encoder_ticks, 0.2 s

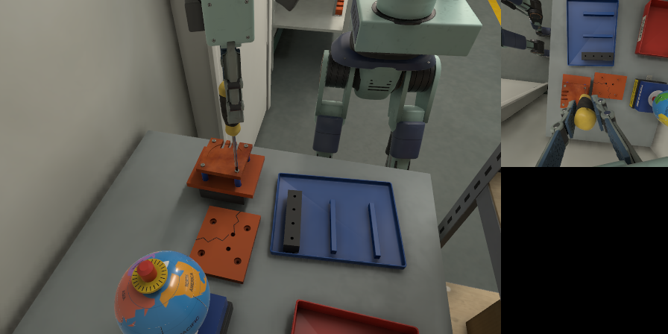R joints 71 47 58 80 -40 74 -118, 483 -340 260, 1 0 -100, 96 28 1, 32. Torso joints 396. Base. Camera 902 -241 589, -65 -12 -75, -15 99 -3
2855,2578,2704,2955,1598,2895,705,32,396,0,0,2048

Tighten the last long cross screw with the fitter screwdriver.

2817,2550,2632,2951,1650,2872,978,23,396,0,0,2048
